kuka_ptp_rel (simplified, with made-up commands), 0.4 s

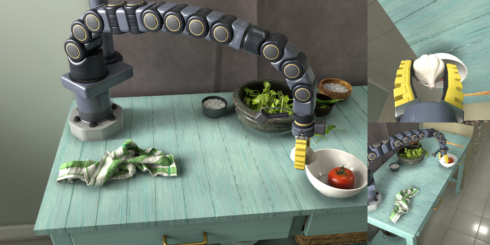R joints -15 27 1 5 0 24 -3, 600 142 117, 16 4 -99, -27 96 -1, 50. Camera 792 -528 669, -52 62 -58, 77 64 0

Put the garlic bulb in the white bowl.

PTP_REL {A1 -1.48, A2 0.77, A3 -1.01, A4 -0.61, A5 0.14, A6 -3.58, A7 2.75}
GRIP(39.1)
